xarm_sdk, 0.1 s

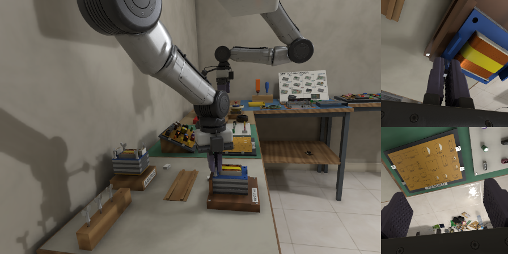R 143 -260 253, 0 0 -100, 1 -100 0, 94. L 79 270 109, -1 1 -100, -90 -44 0, 7. Base. Camera -59 857 379, 32 -92 -25, -95 -31 -7
right.set_servo_cartesian([143.1, -259.9, 253.5, -179.9, -0.2, 0.3])
right.set_gripper_position(850)
left.set_servo_cartesian([79.3, 270.5, 108.6, 179.9, 0.9, -64.1])
left.set_gripper_position(65)
base.move(0.0, 0.0, 0.0)

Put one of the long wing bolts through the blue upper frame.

right.set_servo_cartesian([143.0, -259.7, 253.5, -179.9, -0.2, 0.3])
left.set_servo_cartesian([78.6, 271.1, 107.6, 179.9, 0.9, -67.0])
left.set_gripper_position(3)
base.move(0.0, -0.1, 0.0)
